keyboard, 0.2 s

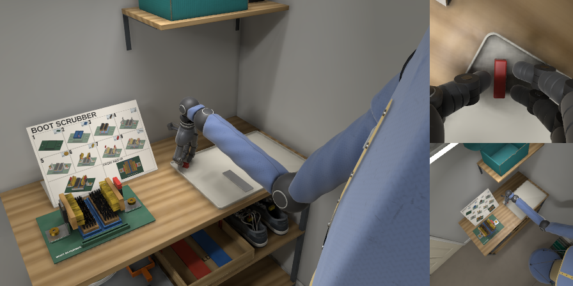R -123 864 1297, -13 98 12, 46 -5 89, 22, tips 0 -23 176, 15 22 178, -15 22 178. Base. Camera 901, 0 52 86, 100 -1 0

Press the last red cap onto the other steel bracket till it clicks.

> d1 f7
